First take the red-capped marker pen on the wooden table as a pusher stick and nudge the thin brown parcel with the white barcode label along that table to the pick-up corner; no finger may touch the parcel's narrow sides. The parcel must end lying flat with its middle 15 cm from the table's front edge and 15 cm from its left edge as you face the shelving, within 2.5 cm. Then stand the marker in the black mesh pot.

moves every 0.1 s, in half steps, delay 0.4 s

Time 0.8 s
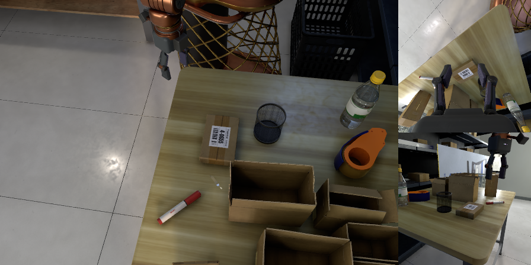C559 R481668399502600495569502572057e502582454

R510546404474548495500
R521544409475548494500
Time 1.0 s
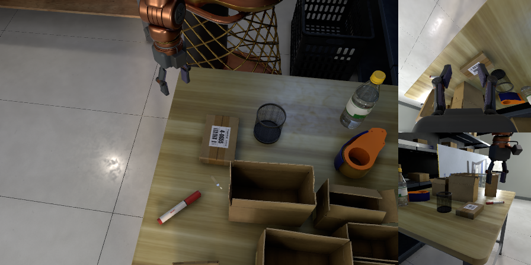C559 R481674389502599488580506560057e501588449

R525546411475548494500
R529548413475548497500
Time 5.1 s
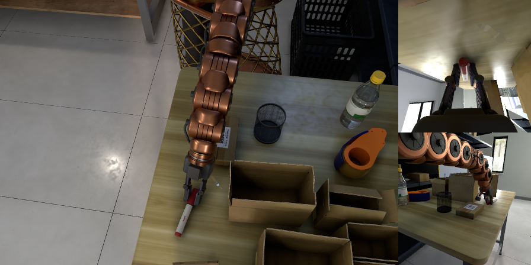C559 R491717328481584449594500465019e517648417

R509452531511520474500
R510446540513528465500
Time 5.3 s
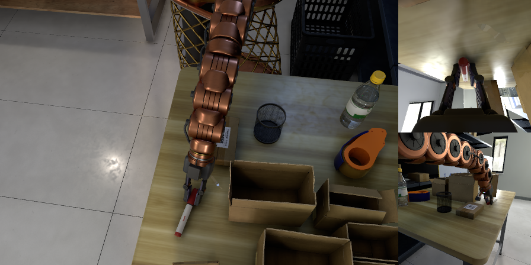C559 R491717328481584449594500465019e517648417

R509446546515532461500
R508448547516534458500
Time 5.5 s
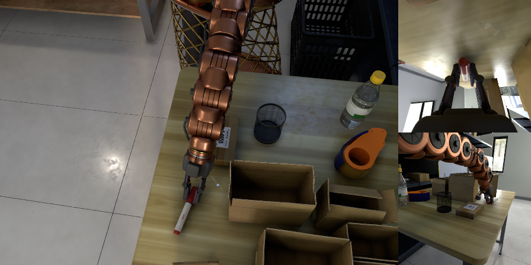C559 R491715330480584449593499463019e517644417

R508448547516534458500
R505450549516532458500
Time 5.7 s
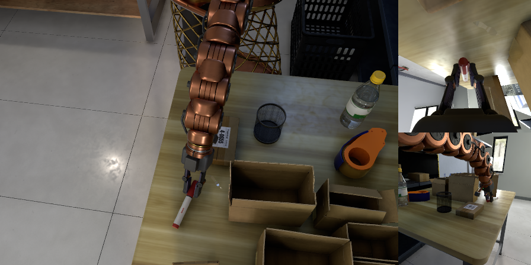C559 R492710333484587453590493457019e516639418

R506452548516532458500
R505452546516532458500
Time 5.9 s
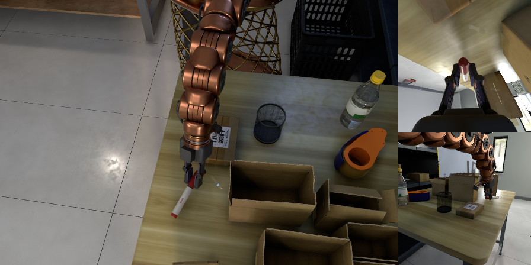C559 R492704338492591458583483446019e514633420

R507452545516534458500
R507454545516534458500
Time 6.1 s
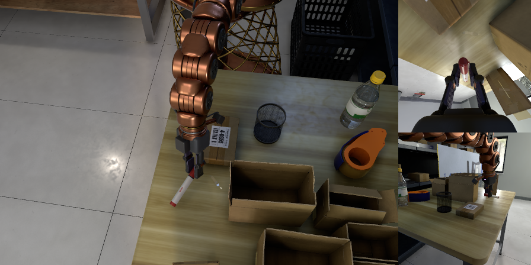C559 R493699343501593463572474435019e511629421

R513458543516532458500
R518462537517532457500
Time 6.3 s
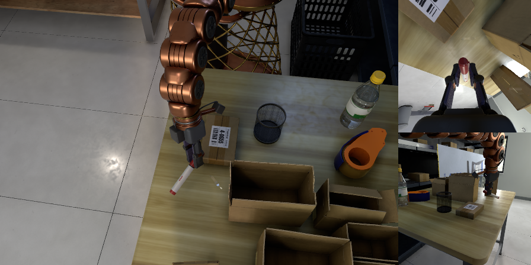C559 R494694348511594467559468426019e507626424

R527464529515532456500
R535468516515534456500
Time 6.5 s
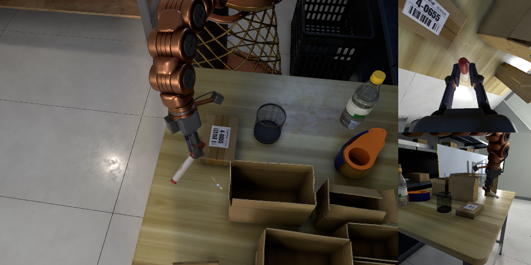C559 R494689352521593470544464418019e503624426

R541472504516534458500
R543480487516532458500
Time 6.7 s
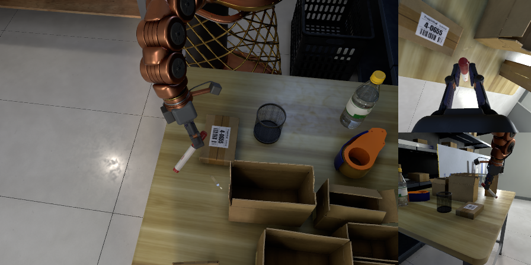C559 R495684357531591472528463412019e499621429

R542490476513532458500
R537502467513534458500
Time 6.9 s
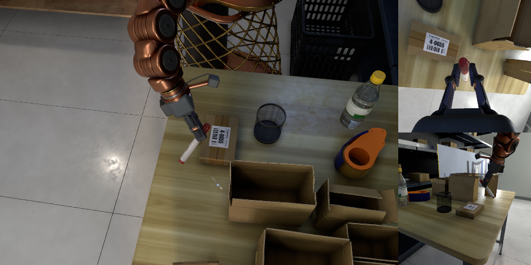C559 R498681360541587472512465407019e495620431

R534512462513534460500
R527520462512530463500
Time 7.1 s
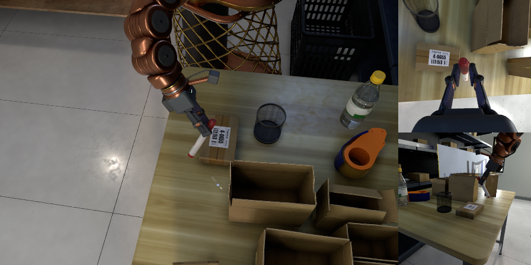C559 R502678361550581471495470405019e494619432

R517522467510526467500
R509522476506522475500
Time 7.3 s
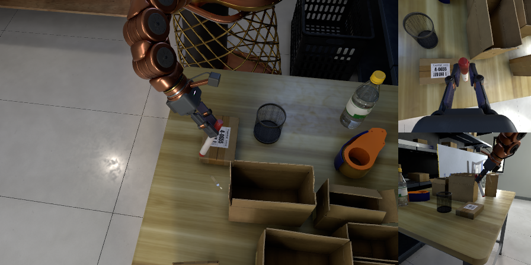C559 R507676358559575469479477405019e492623432

R506518485504514482500
R502508493501508492500
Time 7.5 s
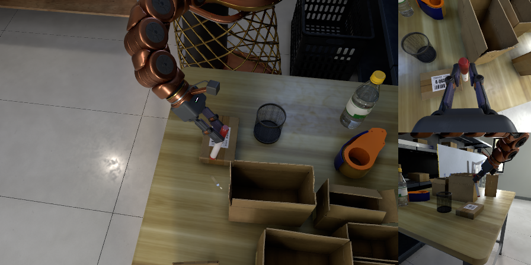C559 R511677354565567465465486407019e491628431

hold
hold
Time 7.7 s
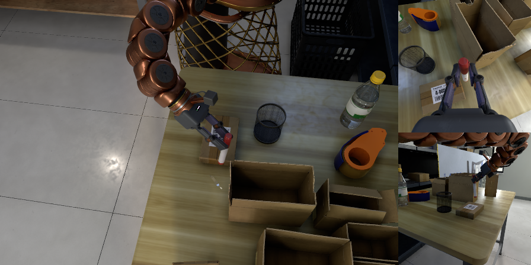C559 R512679350569561461455494411019e489634430

hold
R501512502500498500500
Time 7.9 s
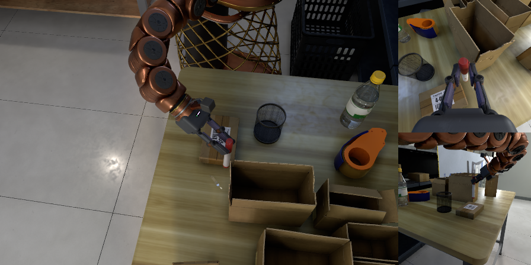C559 R513681349571557458450499413019e489636430

R501522502500496500500
R500538500500496500500
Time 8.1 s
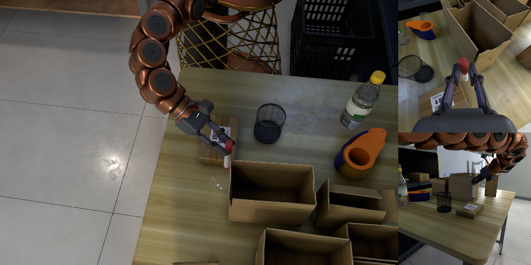C559 R513682348571556457449500414019e489636430

R497544500500494500500
R496544511500494500500
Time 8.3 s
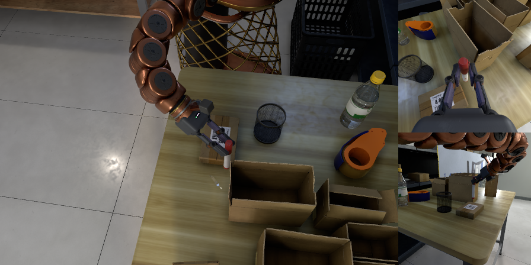C559 R513682348571556457449500414019e489636430

R495536524499494498500
R494512535500492500500
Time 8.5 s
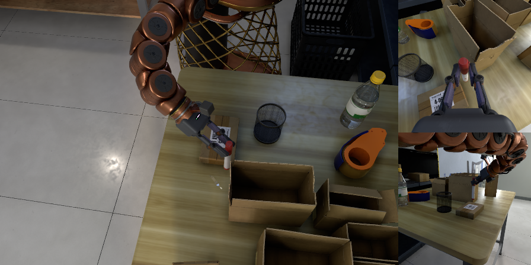C559 R513684349572556458450500414019e488639429

R490506543501492502500
R494500548501492502500
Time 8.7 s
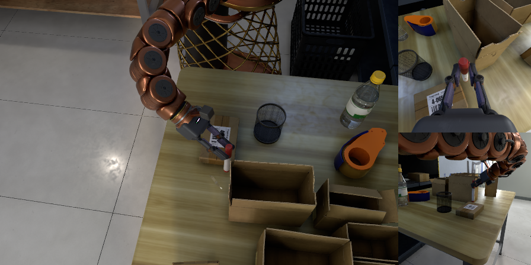C559 R513689348572556460451500413019e488644428

R492500549503492500500
R488498547502492499500
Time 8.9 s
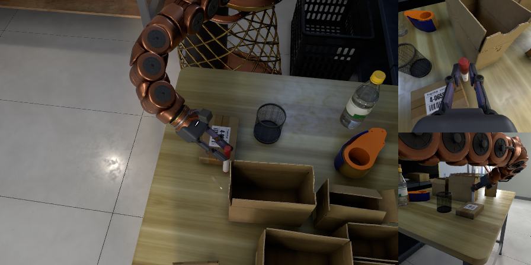C559 R513693351573555461453499412019e487646429

R489500546500492500500
R493502538
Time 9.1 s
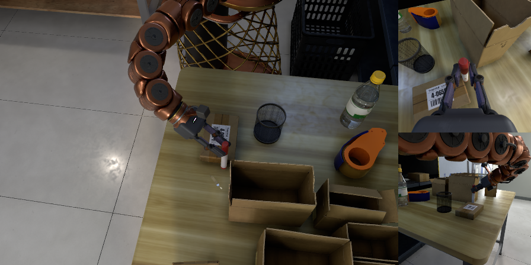C559 R511693355574556463456499410019e487643431

R495498526501496502500
R496498515
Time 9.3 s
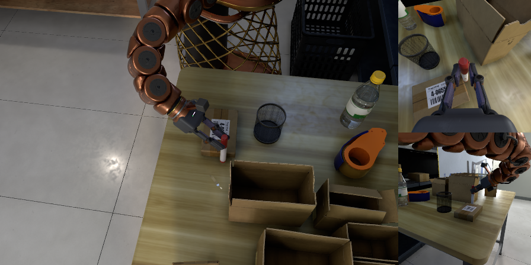C559 R511693360575556465458500409019e486639433

hold
hold
